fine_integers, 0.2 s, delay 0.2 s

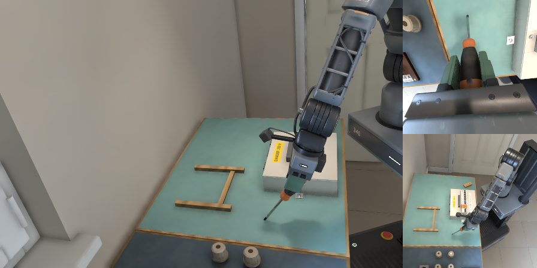R 471 141 144, 27 -15 -95, -50 -87 0, 32. Base. Camera 755 797 703, -10 -87 -49, -97 20 -16
47147,14101,14395,29238,-7766,4703,3190,0,0,0

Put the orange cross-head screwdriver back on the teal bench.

42228,16890,6542,30044,-7984,1567,2915,8,0,-2
